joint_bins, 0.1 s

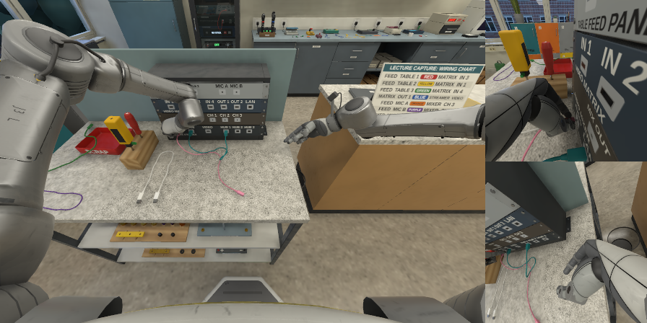R joints 82 73 -107 95 -23 30 -155, 616 -180 998, -31 85 -43, 81 0 -59, 14, tips 15 29 134, 16 73 135, 7 47 80, -11 43 71. L joints 100 41 -122 73 -107 74 -11, 753 311 933, 53 10 -84, 17 -99 -1, 1, tips 16 -36 135, 18 -57 136, 7 -49 67, -11 -47 60. Torso joints 715. Base. Head 0 48. Camera 131 -2 1412, 67 0 -74, 0 -100 0

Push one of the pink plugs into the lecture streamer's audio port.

128 128 128 128 128 128 128 35 128 128 128 128 128 128 128 128 128 128 128 128 128 128 128 128 128 128 128 0 128 128 128 128 128 128 128 128 128 128 128 128 128 128 128 128 128 128
